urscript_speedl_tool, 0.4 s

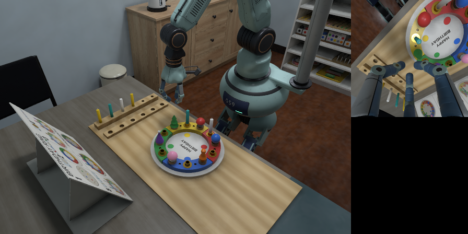R -7 577 832, 0 100 -1, -45 -1 -89, 22, tips 0 -19 147, 17 10 146, -17 10 146. Base. Camera 744, 0 63 78, 100 0 0

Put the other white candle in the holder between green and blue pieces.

speedl(in_tool([-0.273, 0.025, 0.015, 0.01, -0.02, -0.20]), a=5)
rq_move(214)
set_thumb([0.000, 0.000, 0.000])
set_index([0.000, 0.000, 0.000])
set_middle([0.000, 0.000, 0.000])
set_base([0.000, 0.000, 0.000])
